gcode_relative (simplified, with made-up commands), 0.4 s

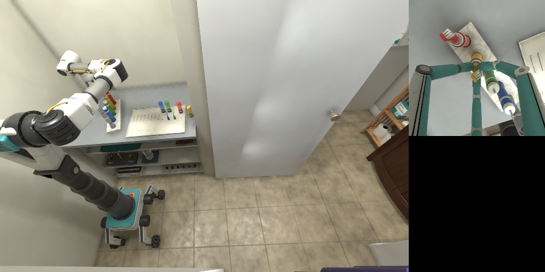R 624 9 194, 16 -4 -99, -78 -62 -10, 8, tips 0 -12 198, 8 3 199, -9 5 198. Base. Camera -407 -776 998, 59 7 -81, -2 -100 -9

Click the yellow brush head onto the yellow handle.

G91 G1 X1.0 Y0.9 Z11.9 A0.0 B0.0 C0.0 S7.8
M100 (base) -0.4 -0.1 0.0
